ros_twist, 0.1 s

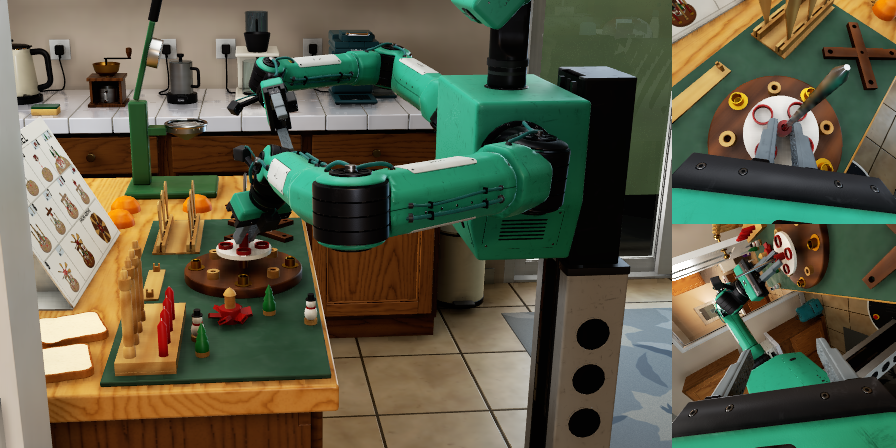R 454 -254 237, -16 90 -41, -15 -44 -89, 80. L 542 8 94, 32 -56 -76, -87 -50 0, 17. Base. Camera 529 1628 632, -9 -95 -30, -100 10 1

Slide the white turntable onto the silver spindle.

right_twist: {linear: {x: 0.000, y: 0.000, z: 0.000}, angular: {x: 0.00, y: 0.00, z: 0.00}}
right_gripper: {position: 0.080}
left_twist: {linear: {x: 0.002, y: 0.000, z: -0.006}, angular: {x: 0.00, y: 0.00, z: 0.00}}
left_gripper: {position: 0.008}
cmd_vel: {linear: {x: 0.000, y: 0.000}, angular: {z: 0.00}}
